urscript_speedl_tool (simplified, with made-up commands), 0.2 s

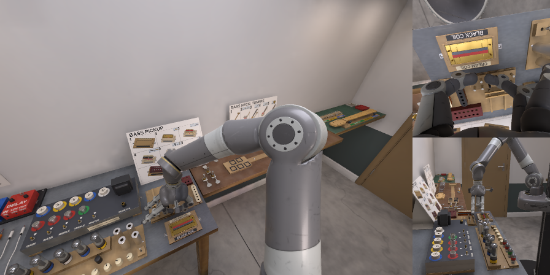R -138 681 390, -7 100 -6, -97 -8 -23, 13, tips 0 -19 158, 30 125 157, 0 16 160, -30 123 158. Base. Camera 745, 0 58 81, 100 0 0

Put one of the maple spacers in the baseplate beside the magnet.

speedl(in_tool([-0.063, 0.032, -0.001, -0.02, 0.20, -1.77]), a=5)
rq_move(234)
set_thumb([0.000, 0.000, 0.000])
set_index([0.000, 0.000, 0.000])
set_middle([0.000, 0.000, 0.000])
set_ring([0.000, 0.000, 0.000])
set_base([0.000, 0.000, 0.00])
